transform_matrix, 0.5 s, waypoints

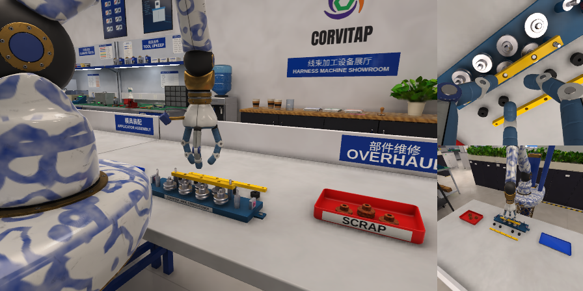R 446 18 920, 0 0 -100, 91 42 0, 38, tips 0 -26 146, 24 14 146, -24 14 147. Base. Camera -94 -361 1111, 84 50 -22, 52 -86 0
matrix: -0.419 0.908 0.001 0.446 0.908 0.419 -0.002 0.018 -0.003 0.000 -1.000 0.920; gripper: 0.038; thumb: 0.000 -0.026 0.146; index: 0.024 0.014 0.146; middle: -0.024 0.014 0.147
base: 0.000 0.000 0.000

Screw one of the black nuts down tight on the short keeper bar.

matrix: -0.998 0.063 0.002 0.487 0.063 0.998 -0.002 0.053 -0.003 -0.002 -1.000 0.925; gripper: 0.036; index: 0.023 0.013 0.147; middle: -0.022 0.013 0.147
